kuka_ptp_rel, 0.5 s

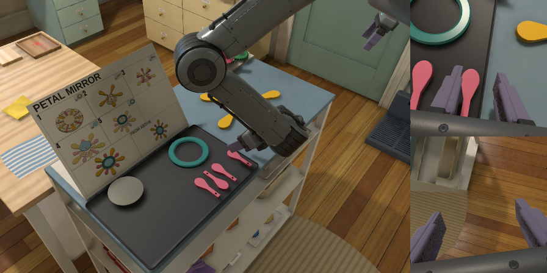R joints 5 60 -26 101 -58 -19 -131, 404 -342 136, 22 29 -93, 74 -67 -3, 94. L joints 20 57 -124 110 79 -54 -112, 182 352 61, 56 25 -79, 41 -91 0, 42. Torso joints 663. Base. Camera -431 747 813, 64 -30 -71, -42 -91 0

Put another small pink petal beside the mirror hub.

R: PTP_REL {A1 0.04, A2 0.14, A3 0.11, A4 0.26, A5 -0.20, A6 0.03, A7 0.28}
L: PTP_REL {A1 -1.52, A2 1.72, A3 1.30, A4 0.07, A5 -1.60, A6 2.43, A7 0.63}
SET_torso({t1 -1.8})
